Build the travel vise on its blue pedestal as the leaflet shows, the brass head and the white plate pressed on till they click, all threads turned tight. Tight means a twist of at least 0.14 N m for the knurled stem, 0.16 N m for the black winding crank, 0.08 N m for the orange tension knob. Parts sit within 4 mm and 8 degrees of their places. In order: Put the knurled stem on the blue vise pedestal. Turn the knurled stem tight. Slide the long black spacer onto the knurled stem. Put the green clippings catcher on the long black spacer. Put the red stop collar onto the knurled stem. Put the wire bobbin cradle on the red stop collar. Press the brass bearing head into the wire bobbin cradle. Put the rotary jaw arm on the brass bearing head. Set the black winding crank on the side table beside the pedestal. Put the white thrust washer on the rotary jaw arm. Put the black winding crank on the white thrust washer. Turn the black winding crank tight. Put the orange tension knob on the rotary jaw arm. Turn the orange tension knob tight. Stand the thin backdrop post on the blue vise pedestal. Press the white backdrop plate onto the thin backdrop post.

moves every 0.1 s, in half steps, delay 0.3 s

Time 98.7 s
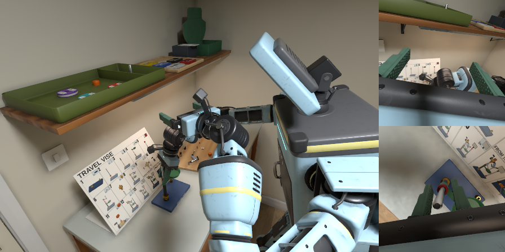C528 R462654417470594483450500586034e534611481 L485561390442507581582499558110e516599280

R586532575481498505500
R590538576479496505500e605532610
R590538574479496505500
R588538577481498503500
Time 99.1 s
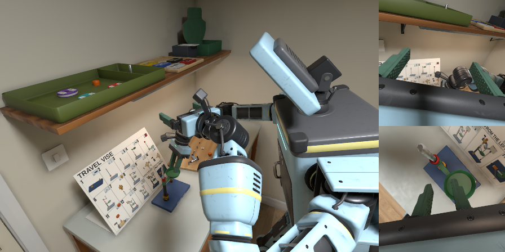C528 R477653430467591473449507586034e549617504 L485561390442507581582499558110e516599280

R585538581484498502500
R578534588488500500500
R571534595494504497500
R560532606505510493500
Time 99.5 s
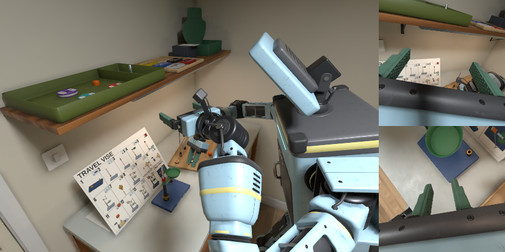C528 R497661447465585460447517583034e575621524 L485561390442507581582499558110e516599280

R546528616518514488500
R526522625531518480500
R508518630542522474500e501476506
R492508626548524473500
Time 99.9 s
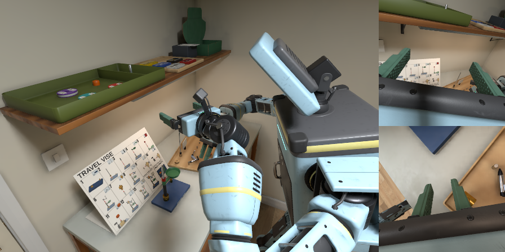C528 R511668469465585462452518586034e597615532 L485561390442507581582499558110e516599280

R482500625550524473500
R484500627546522478500
R491500632538520485500
R501502632527516494500
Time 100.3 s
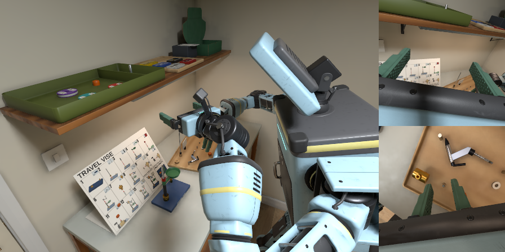C528 R513671496478597495468498595034e593612532 L485561390442507581582499558110e516599280

R508504630516512504500
R514508625504508513500
R521510622495504520500
R526510617488500525500
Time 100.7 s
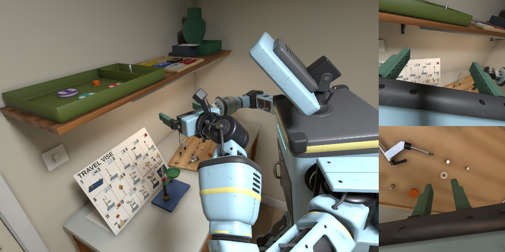C528 R512671525488597521480477595034e595610533 L485561390442507581582499558110e516599280

R528510613482496530500
R531510609479496531500
R531510608479496531500
R530508603479496531500
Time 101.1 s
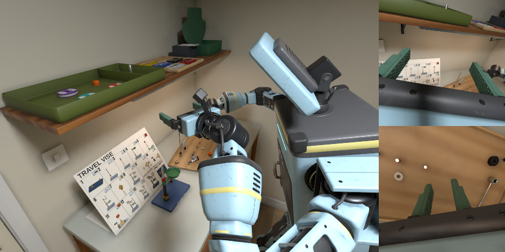C528 R517673551474595515485480597034e609606535 L485561390442507581582499558110e516599280

R528508597482496530500
R521506578486496524500
R514504557490496517500
R508500531495498509500
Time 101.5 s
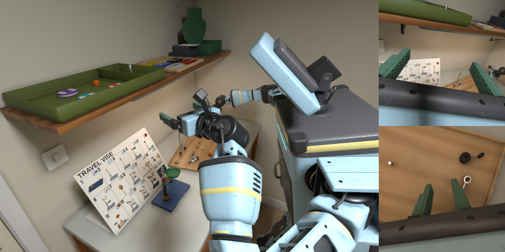C528 R524675574452588499485493599034e612606535 L485561390442507581582499558110e516599280

hold
R500500500
R500500500500500500500
hold
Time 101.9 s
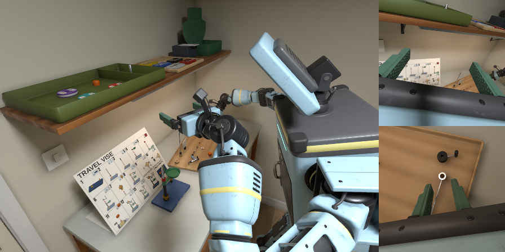C528 R527676585443582492484498599034e609609535 L485561390442507581582499558110e516599280

R498502500
R488516498
R475532494
R469538493e463520493
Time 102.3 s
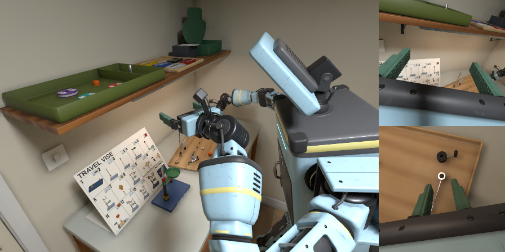C528 R527676585443582492484498599034e609609534 L485561390442507581582499558110e516599280

R472536496
R476530499500502502500
R480530497
R486520498
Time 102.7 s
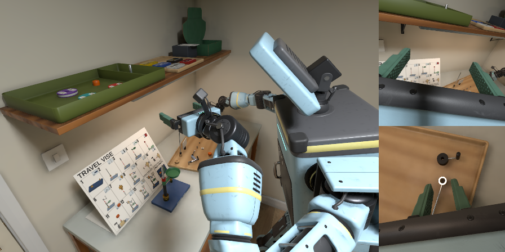C528 R522683584443582492484498599034e601614533 L485561390442507581582499558110e516599280

hold
hold
R500500500500500500466
hold
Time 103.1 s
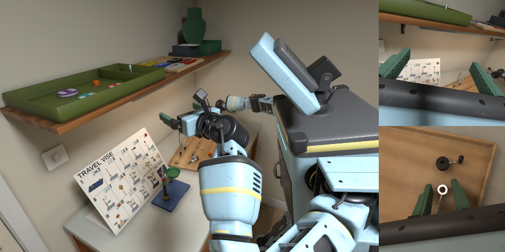C528 R518688583442581492485498599034e597617532 L485561390442507581582499558110e516599280

hold
hold
hold
hold
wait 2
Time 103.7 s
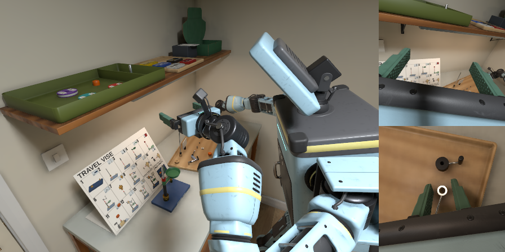C528 R518688583442581492485498599032e596618532 L485561390442507581582499558110e516599280

hold
hold
R500482500
R500464500
R502456500
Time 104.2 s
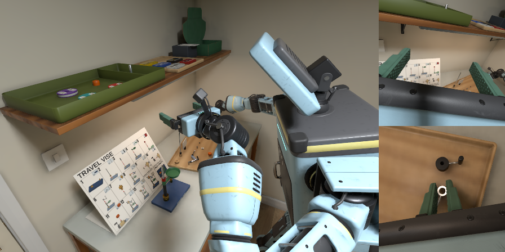C528 R518688583442581492485498599016e597618532 L485561390442507581582499558110e516599280

R500464498
R500480500
hold
hold
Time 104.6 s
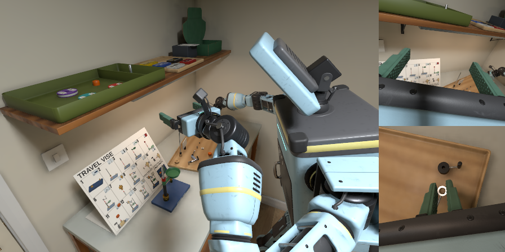C528 R518680583442581493485498599016e600613533 L485561390442507581582499558110e516599280

hold
R493492479500496500500
R486486454500494498500
R478478426500490498500
